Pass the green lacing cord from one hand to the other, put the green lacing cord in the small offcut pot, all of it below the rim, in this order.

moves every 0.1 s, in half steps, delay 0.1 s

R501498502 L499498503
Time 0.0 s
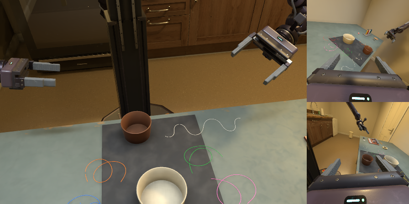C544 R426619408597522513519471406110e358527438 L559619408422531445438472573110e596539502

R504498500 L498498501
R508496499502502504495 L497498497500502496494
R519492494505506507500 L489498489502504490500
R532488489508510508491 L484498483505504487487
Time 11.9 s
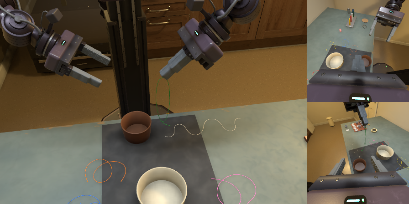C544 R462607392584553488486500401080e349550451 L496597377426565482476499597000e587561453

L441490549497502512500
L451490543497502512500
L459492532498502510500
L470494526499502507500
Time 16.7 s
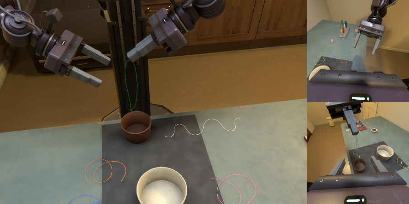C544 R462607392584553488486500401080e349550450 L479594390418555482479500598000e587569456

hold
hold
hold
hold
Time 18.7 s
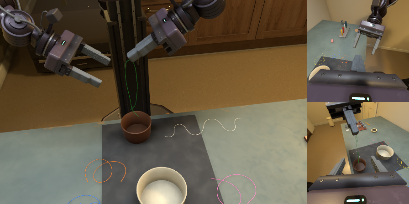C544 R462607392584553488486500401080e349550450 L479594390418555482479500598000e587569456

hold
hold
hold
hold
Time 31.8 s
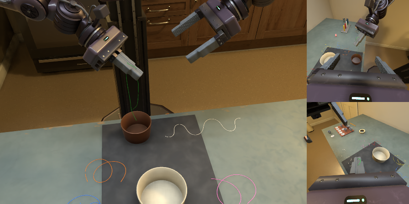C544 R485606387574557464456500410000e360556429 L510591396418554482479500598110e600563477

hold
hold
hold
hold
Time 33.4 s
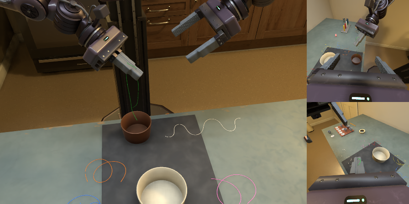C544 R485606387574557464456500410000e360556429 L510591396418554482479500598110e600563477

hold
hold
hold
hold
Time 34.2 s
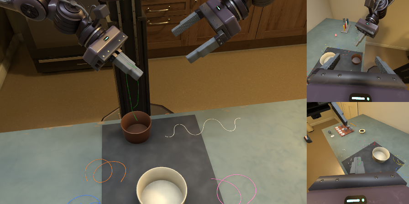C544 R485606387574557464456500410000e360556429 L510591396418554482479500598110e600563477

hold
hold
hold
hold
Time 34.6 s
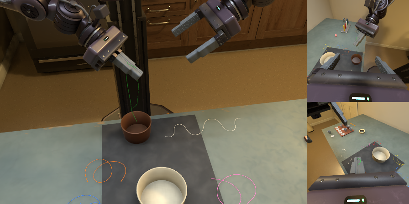C544 R485606387574557464456500410000e360556429 L510591396418554482479500598110e600563477

hold
hold
hold
hold
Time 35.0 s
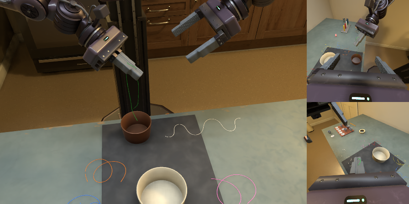C544 R485606387574557464456500410000e360556429 L510591396418554482479500598110e600563477

hold
hold
hold
hold
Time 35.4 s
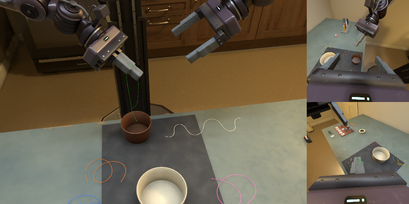C544 R485606387574557464456500410000e360556429 L510591396418554482479500598110e600563477

hold
hold
R499506503
R497516503
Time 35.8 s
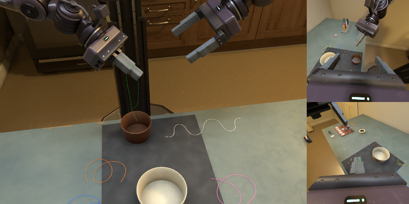C544 R485606387574557464456500410000e360556429 L510591396418554482479500598110e600563477

R497530503
R494544502
R494554502
R495562504e507516495
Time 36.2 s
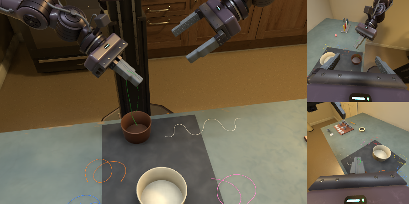C544 R484613387574558464456500410000e360558429 L510591397418554482479500598110e600563477

R497566503e509514490
R497566503e511522491
R500566504
R500566504
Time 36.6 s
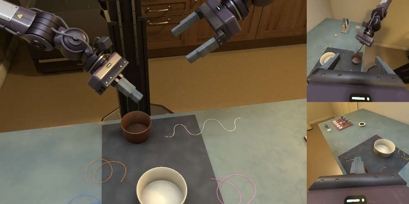C544 R484628387574558464456500410000e362562428 L510591396418554482479500598110e600563477

R499564503
R497564503
R499558503
R500552504
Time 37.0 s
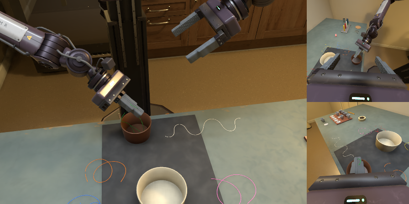C544 R483643387574558464456500410000e365569426 L510591396418554482479500598110e600563477

R499542503
R499530503
R499520503
R499512503
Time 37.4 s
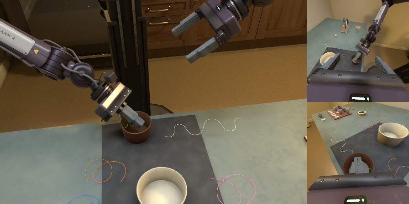C544 R483652388574557464456500410000e368574425 L510591396418554482479500598110e600563477

hold
hold
hold
hold
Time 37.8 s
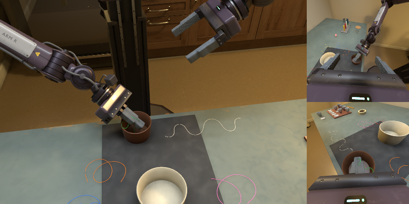C544 R483654388574557464456500410000e368574425 L510591396418554482479500598110e600563477

hold
R500506500
R500510500500500500522
R499506503
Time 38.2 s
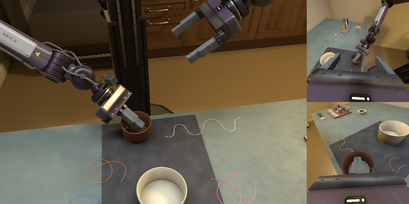C544 R483655388574557464456500410000e369575425 L510591397418554482479500598110e600563477

hold
hold
hold
hold
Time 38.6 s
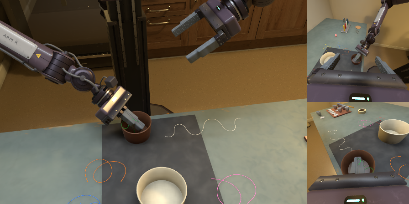C544 R483656388574558464456500410000e369575425 L510591396418554482479500598110e600563477

hold
hold
hold
R497492503
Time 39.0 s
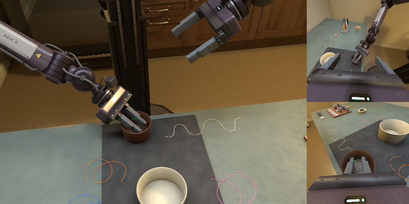C544 R483656388574558464456500410022e369575425 L510591396418554482479500598110e600563477

R495482504
R490470507
R486462508
R482454510
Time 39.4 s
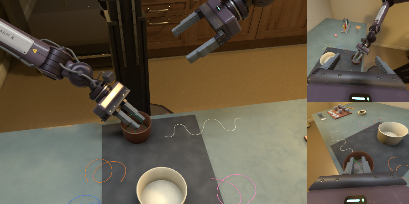C544 R482651389574558464456500410022e367573426 L510591396418554482479500598110e600563477

R482444510500500500521
R484434509
R486426508500498500540
R490426507500498500540
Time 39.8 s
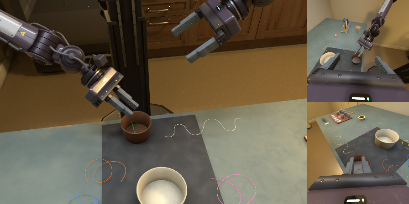C544 R478638390574558464456500410022e361566431 L510591396418554482479500598110e600563477

R493434505500500500540
R497452503500500500540
R499470503500500500540
R499486503500500500528
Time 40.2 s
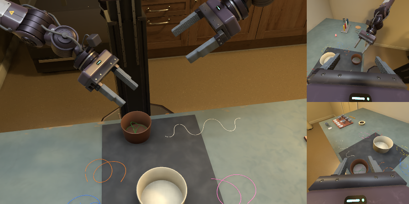C544 R477625391574558465457500410062e356560435 L510591397418554482479500598110e600563477

hold
hold
hold
hold
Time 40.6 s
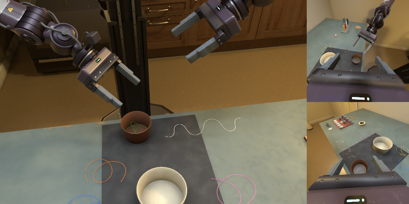C544 R477624391574558465456500410090e356559436 L509591396418554482479500598110e600563477

hold
hold
hold
hold
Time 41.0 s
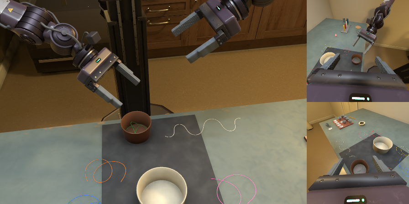C544 R477624391574558465456500410090e356559436 L510591396418554482479500598110e600563477

hold
hold
hold
hold
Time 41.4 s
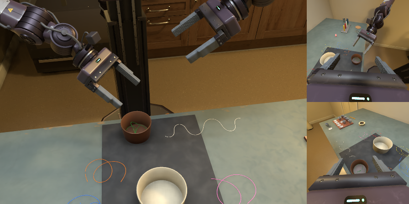C544 R477624391574558465456500410090e356559436 L510591396418554482479500598110e600563477

done
